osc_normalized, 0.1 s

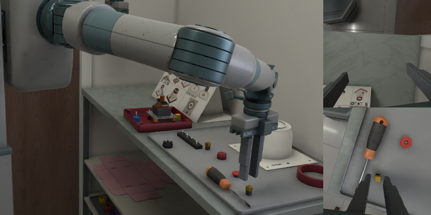R 417 -548 65, 0 1 -100, 100 1 0, 28. L 595 445 267, 0 0 -100, 0 100 0, 128. Base. Camera -430 -1273 554, 58 76 -28, 81 -59 5

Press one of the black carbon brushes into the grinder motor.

[0.000, 0.000, 0.000, 0.000, 0.000, 0.000, 0.57, 0.000, 0.000, 0.000, 0.000, 0.000, 0.000, -1.00, 0.000, 0.000, 0.000]
